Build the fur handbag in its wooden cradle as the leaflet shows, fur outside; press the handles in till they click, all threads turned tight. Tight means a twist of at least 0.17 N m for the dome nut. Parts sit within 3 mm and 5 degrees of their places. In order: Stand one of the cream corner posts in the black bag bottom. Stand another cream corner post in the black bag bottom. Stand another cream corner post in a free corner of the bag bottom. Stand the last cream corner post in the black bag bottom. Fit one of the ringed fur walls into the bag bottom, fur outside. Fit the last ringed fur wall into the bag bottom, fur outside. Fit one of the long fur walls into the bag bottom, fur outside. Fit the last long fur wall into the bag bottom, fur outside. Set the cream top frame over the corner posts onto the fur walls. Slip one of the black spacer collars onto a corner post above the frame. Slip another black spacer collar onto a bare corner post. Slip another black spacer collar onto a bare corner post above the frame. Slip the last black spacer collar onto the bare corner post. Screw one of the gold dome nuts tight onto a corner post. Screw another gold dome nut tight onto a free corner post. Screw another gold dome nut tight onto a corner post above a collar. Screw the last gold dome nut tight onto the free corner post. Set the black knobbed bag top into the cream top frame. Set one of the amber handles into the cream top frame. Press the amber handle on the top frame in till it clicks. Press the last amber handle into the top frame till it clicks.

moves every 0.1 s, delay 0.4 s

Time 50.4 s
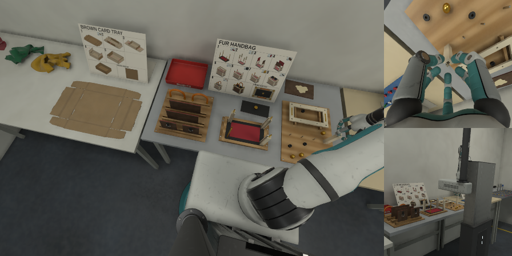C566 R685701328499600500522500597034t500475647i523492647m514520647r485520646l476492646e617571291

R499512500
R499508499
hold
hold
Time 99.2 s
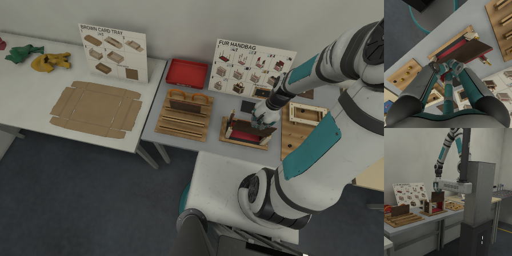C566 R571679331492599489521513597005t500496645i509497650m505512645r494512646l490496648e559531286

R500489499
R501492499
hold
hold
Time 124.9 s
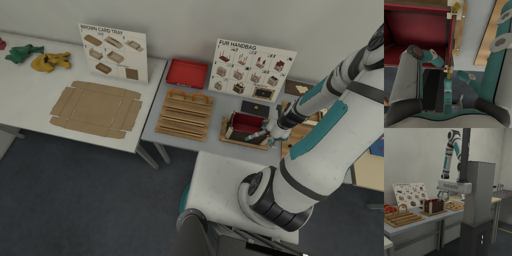C566 R594704326500600499544500410038t500473633i613464629m516522633r484522632l387463629e578543300

hold
Rt500502500m499499500r501499500
Rt500505500m497496500r503496500
hold
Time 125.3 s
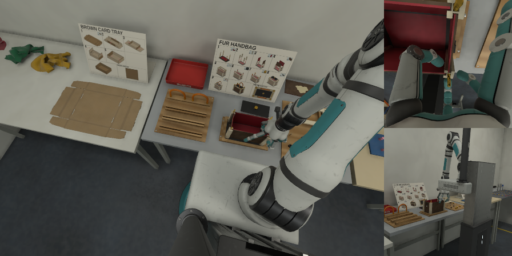C566 R593708326500600500544500410038t500473633i613464629m516522633r484522632l387463629e580547304

Rt500505500m497496500r503496500
Rt500505500m497496500r503496500
Rm497496500r503496500
Rt500505500m497496500r503496500
Rt500503500m497496500r503496500
Rt500501498i499500501m499499498r501499498l500500501
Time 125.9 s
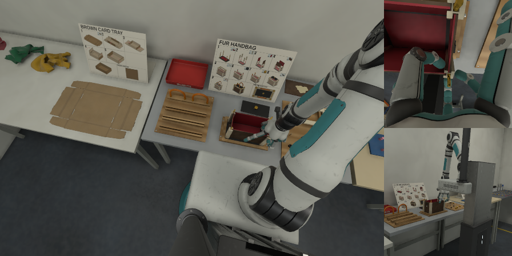C566 R594708326500600500544500410028t500478633i613464629m513518633r487518633l387463629e580547304

Rt500503497i496501504m498497497r502498497l504501503
Rt500505495i494502505m497496495r503496496l506502505
Ri494502505l508503507
Rt500505497i494502505m496496497l506502505
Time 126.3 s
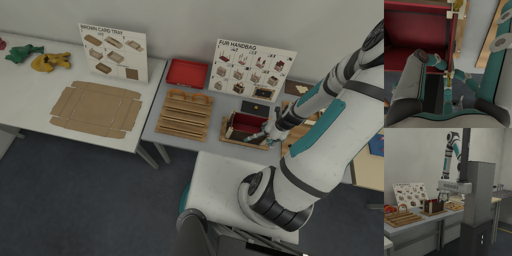C566 R594708326500600500544500410020t500482634i613464629m511515634r489515634l387463629e580547304

Ri494502505l503501503
Ri494502505l502500501
Ri494502504l502500501
Rl503501502
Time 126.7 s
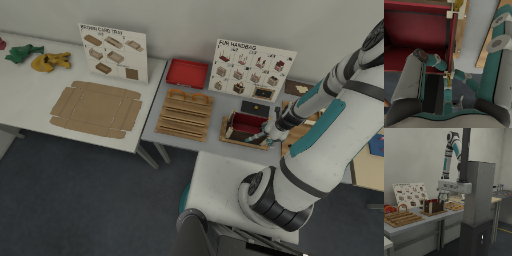C566 R593708326500600500544500410020t500483632i607466634m511514632r489514632l397467637e580547304

R500499498500498500500l504502503
R500499498500494500500i496501502
R500499499500490500500i494501503l502501501
R500499499501493500500
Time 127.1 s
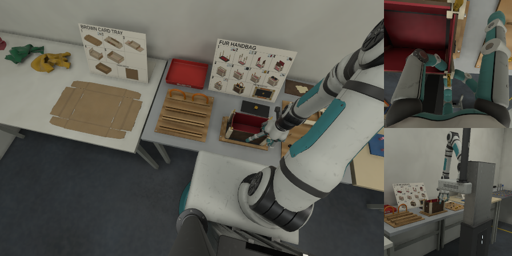C566 R594708326500600500544500410020t500483632i600468640m511514632r489514632l400467640e580547304

Rt500504498i497501502m498497498r503497498l499499499
Rt500501499i502500499m499499499r501499499l499500500
Rt500499500i504499498m500501500r500501500
Rm500501500
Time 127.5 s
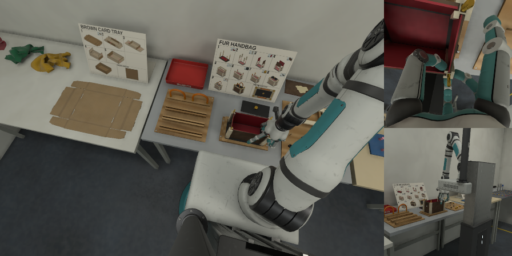C566 R593708326500600500553500415019t500483632i595469642m511514632r489514632l404469642e580547304

Rt500499500m501501500r499501500
hold
Rt500497499m502502499r498503499
Rt500493500i505498497m503505500r496505500l495498497
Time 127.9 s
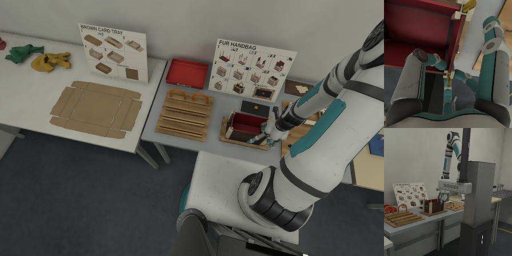C566 R594708326500600500553500415022t500482633i596469642m511515633r489515633l402469642e580547304

Rt500493500i510497493m504506500r496505500l492497494
Ri510497492l488496490
Ri508497494r499502500l489496491
Rt500499500i507498494
Ri505498495l495498496
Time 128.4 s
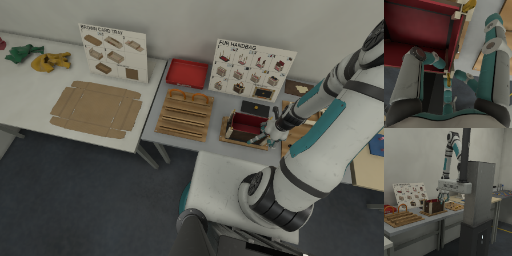C566 R594708326500600500553500415031t500477632i600467640m514519632r486519632l402468641e580546304

Ri504499497l496499497
Rl496499496
Rl496499496
hold
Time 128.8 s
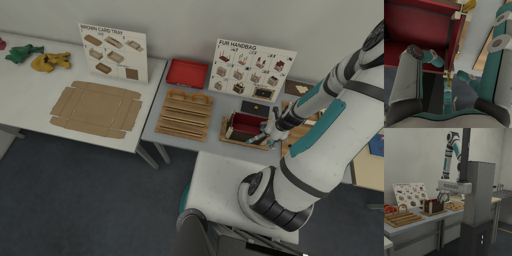C566 R594708326500600500553500415038t500473633i610464632m516522633r484521632l392465634e580547304

hold
R500493499
R500485499
R500474499
R500466498499499500500
R503464500499497500500
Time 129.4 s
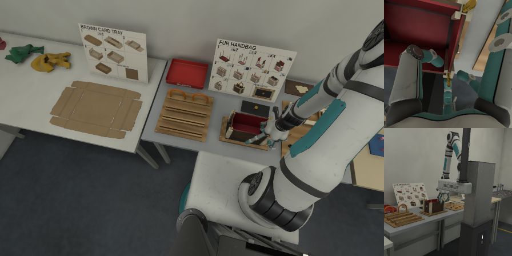C566 R594708326500600500553500415038t500473633i613463629m516522633r484521632l391465632e580547304

R509468504500493500500t500498500m501501500r499502500
R521477512500482500500t500495500m503504500r497505500
R534487519500471500500t500492504m505507504r495507504
R543497525500463500500t500490508m506509508r494509508
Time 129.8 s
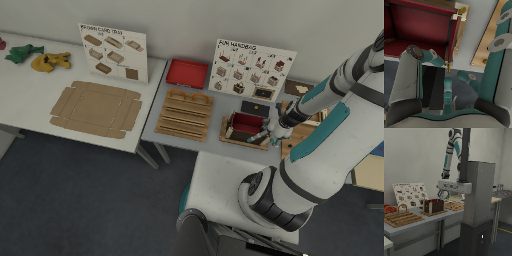C566 R593697326500600500554500416038t500473633i613463629m516522633r484521632l391465632e575539295

R548505528500458500500t500491511m507509512r495507510
R550510529500456500500t500491510m505507509r494508510
R550512529500455499500t500491506m506509506r493509507
R551515529500454499500t500490502m506509503r493510504
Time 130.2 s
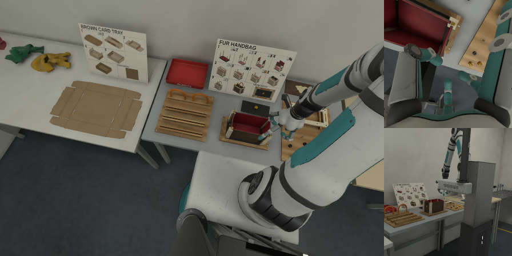C566 R602687331500600500574500433047t500468633i613464629m519525633r482525633l390465632e574536290

R552518529500454499500t500489500m507510501r493510501
R552520530501454499500t500487500m507510500r493510500
R551522530501454500500t500486500m507510500r493510500
R550524529501454499500t500487500m507510500r493510500
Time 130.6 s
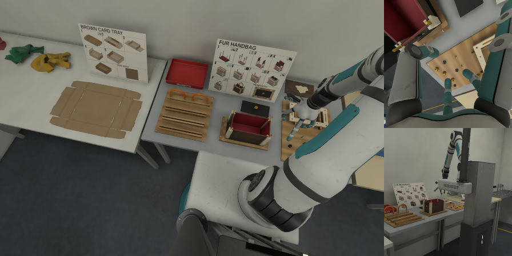C566 R624691344500600500600500492072t500457646i613464629m526536645r474536645l390465632e586545298

R549526529501455499500t500488500m507510500r493510500
R544527525500460499500t500489500m507509500r493509500
R536527521500467499500t500489500m507509500r493509500
R524522515501477499500t500488500m507509500r493509500
